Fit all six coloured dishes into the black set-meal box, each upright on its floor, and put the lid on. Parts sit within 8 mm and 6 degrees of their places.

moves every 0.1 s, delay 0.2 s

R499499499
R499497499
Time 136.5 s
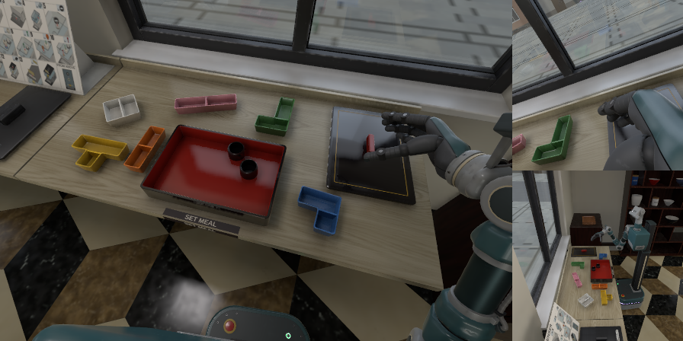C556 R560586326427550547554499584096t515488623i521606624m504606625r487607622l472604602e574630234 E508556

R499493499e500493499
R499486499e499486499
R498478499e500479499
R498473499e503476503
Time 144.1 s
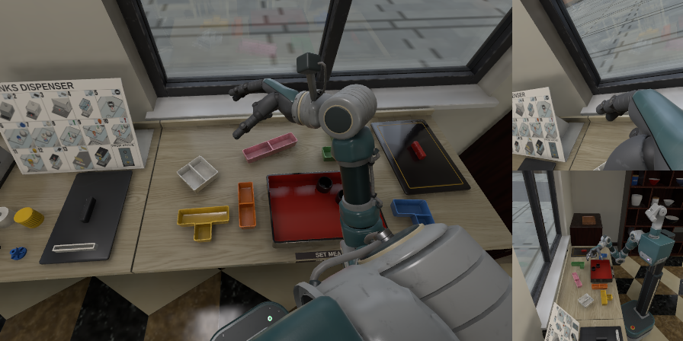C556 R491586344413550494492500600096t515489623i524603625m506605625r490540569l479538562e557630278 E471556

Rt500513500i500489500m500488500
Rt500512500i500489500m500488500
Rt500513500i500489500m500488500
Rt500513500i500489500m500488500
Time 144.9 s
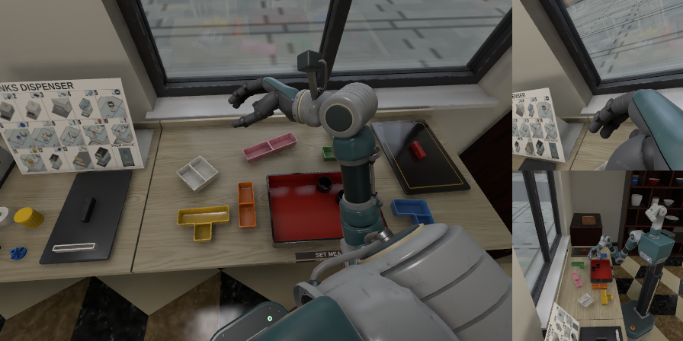C556 R491586344413550494492500600040t515518624i524572626m506575625r490540566l479539559e557630279 E471556

R500499497t500510500i500495500m500495500
Rt500499500m500499500
Rt501506498i499494498m500496498r500500499
Rt500501500i500499500m500498500r500500499
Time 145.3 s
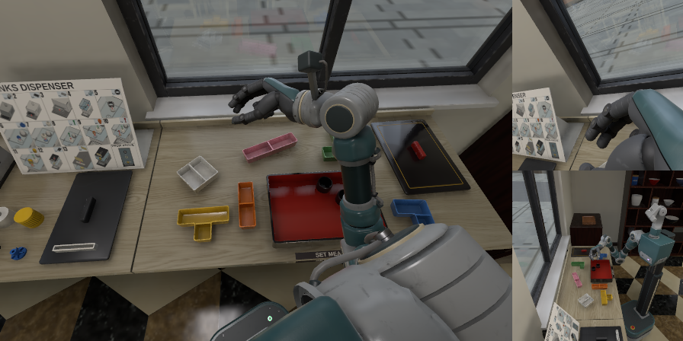C556 R491585343413550494492500600022t515528624i524564626m506565625r490540566l479539559e557630279 E471556

Rt500505499i500498499m500498499
R501501499t501512497i499495498m500496498r500500498l500501498
R505506502500501499500t502522493i498490497m500490496r500500497l500500497
R511513505501503497500t502517494m500492497r500500497l501500497
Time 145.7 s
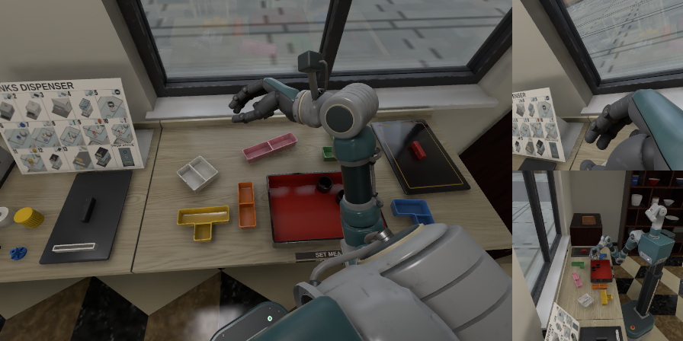C556 R491586343413550494492499600014t516532623i523560624m506562624r490540565l479539559e558630279 E471556

R518521507501504495500t499491503i501506502m500504502r500500502l500500502
R526529509502505493500m500508504r500500502l500500502
R535536510502506491500
R544544510502507488500r500500501l500500501
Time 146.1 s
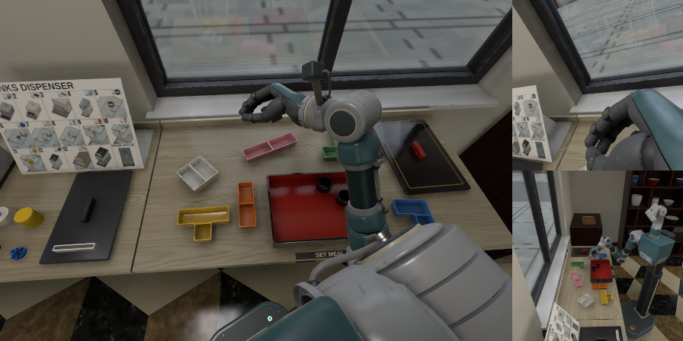C556 R498594347416555498497499600009t516536623i523560625m506561624r490540565l479539558e561631272 E471556

R554549508502508485500
R563553505502508482500i500501500
R572554499502508479500
R579553493502507476500e530483453
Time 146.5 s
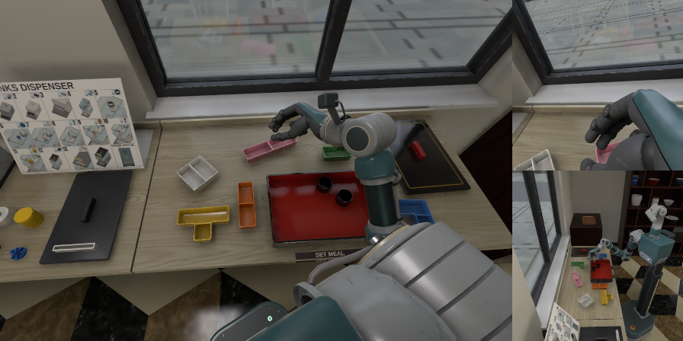C556 R520613351429570508507496600017t515531624i524562625m506563626r490540566l479539559e570630257 E471556

R586550487502506473500e531478452
R592545481501505471500e530474454
R594537476500504470500e527472456
R594528472499502470500e525469460
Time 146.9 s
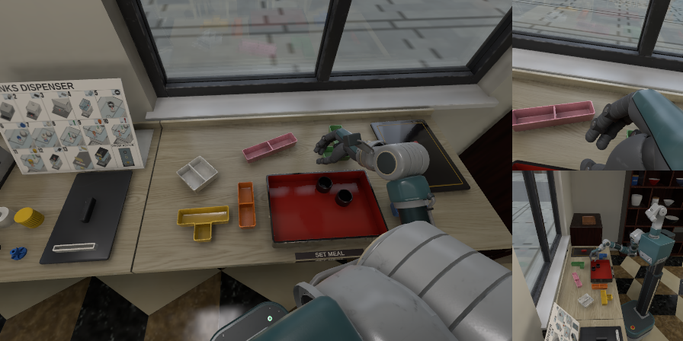C556 R555635347458590514513490599018t515531624i523563625m506563626r490540566l479539559e581622238 E471556

R591519469498500470500e523467464
R586511468497499471500e521466468
R577503469496499473500e518468473
R567497472496498476500e515470478
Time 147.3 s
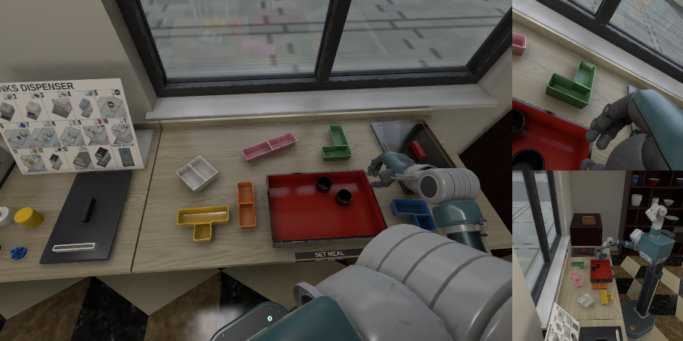C556 R593644335497599512509488599018t515531624i523563625m506563626r490540566l479539559e590609223 E471556

R556494476496498479500e512474483
R545493481497498483500
R532493486498499488500
R519495491498499492500
